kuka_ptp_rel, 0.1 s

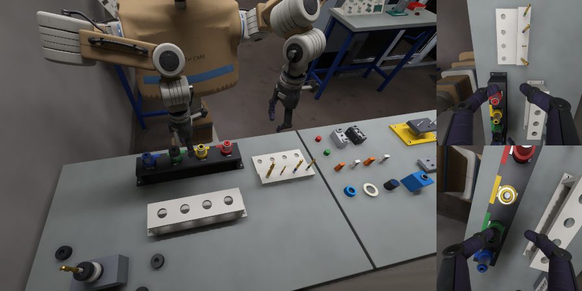R joints 118 3 -107 95 -73 26 168, 367 -78 195, -1 0 -100, 97 23 -1, 50, tips 0 -34 146, 0 33 146. L joints 135 16 -123 89 -74 42 -26, 418 210 291, 0 0 -100, 100 -3 0, 33, tips 0 25 146, 0 -25 147. Torso joints 547. Base. Camera 771 -87 738, -57 17 -81, 27 96 2

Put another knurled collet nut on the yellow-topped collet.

R: PTP_REL {A1 0.00, A2 0.04, A3 0.02, A4 0.07, A5 0.00, A6 -0.02, A7 0.03}
R: GRIP(50.5)
L: GRIP(33.6)
SET_base({forward 2.7, left -8.4, turn_left 3.38})
